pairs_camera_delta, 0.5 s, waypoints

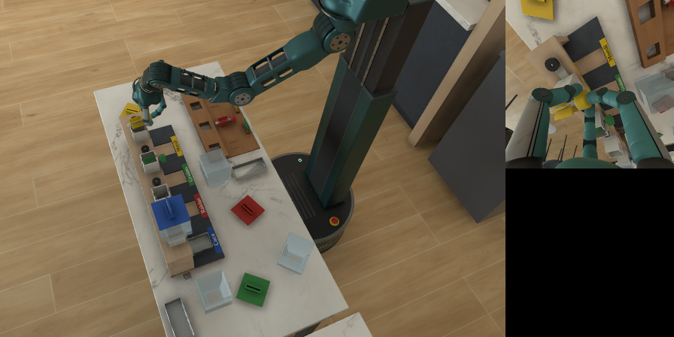R -346 -178 1447, -7 57 82, 81 51 -28, 15, tips 0 -22 152, 2 1 143, -20 11 152. Base. Camera 1347, 6 -55 -83

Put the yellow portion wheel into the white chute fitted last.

position x=+0 y=+2 z=+4 rotation rx=+0.0 ry=-0.4 rz=+0.3 grip=-14 thumb thumb_x=-1 thumb_y=+19 thumb_z=-9 index index_x=-1 index_y=+0 index_z=+0 middle middle_x=+21 middle_y=-20 middle_z=-14 | base forward=+0 left=+0 turn_left=+0.0
